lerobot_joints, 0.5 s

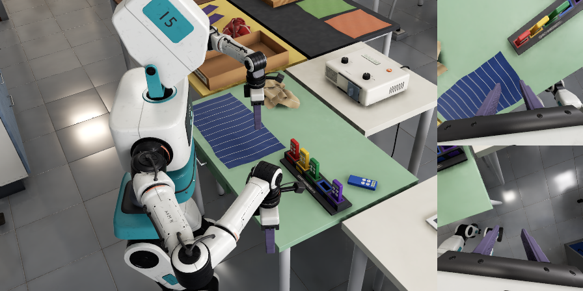R joints 80 69 -78 126 -91 94 -123, 358 -285 912, 0 0 -100, 0 -100 0, 62. L joints 80 67 -78 126 89 -95 59, 358 274 909, -1 0 -100, 0 -100 0, 52. Torso joints 339. Base. Camera 311 -1129 1999, -6 76 -65, 100 0 -9
{"right_j1.pos": 80.2, "right_j2.pos": 69.2, "right_j3.pos": -77.5, "right_j4.pos": 126.3, "right_j5.pos": -90.9, "right_j6.pos": 94.5, "right_j7.pos": -123.4, "right_grip.pos": 49, "left_j1.pos": 79.8, "left_j2.pos": 66.7, "left_j3.pos": -77.6, "left_j4.pos": 126.0, "left_j5.pos": 88.9, "left_j6.pos": -95.2, "left_j7.pos": 58.6, "left_grip.pos": 41, "t1.pos": 339.1, "forward.pos": 0.0, "left.pos": 0.0, "turn_left.pos": 0.0}

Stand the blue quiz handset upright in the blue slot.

{"right_j1.pos": 80.2, "right_j2.pos": 68.8, "right_j3.pos": -77.6, "right_j4.pos": 126.1, "right_j5.pos": -90.9, "right_j6.pos": 94.6, "right_j7.pos": -123.2, "right_grip.pos": 49, "left_j1.pos": 79.7, "left_j2.pos": 67.1, "left_j3.pos": -77.6, "left_j4.pos": 126.1, "left_j5.pos": 89.0, "left_j6.pos": -95.1, "left_j7.pos": 58.3, "left_grip.pos": 41, "t1.pos": 339.1, "forward.pos": 29.1, "left.pos": 3.3, "turn_left.pos": 13.5}
